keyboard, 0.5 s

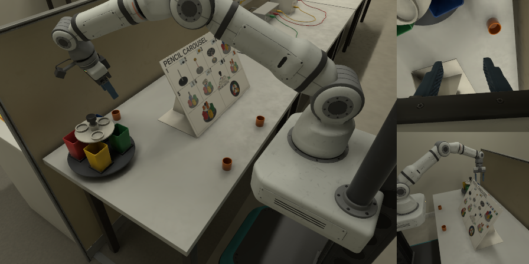R -300 518 802, 25 95 20, -64 0 77, 58. Base. Camera 703, 0 66 75, 100 1 0

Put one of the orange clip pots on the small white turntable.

> a7 f26 w21 i2 q20 l1
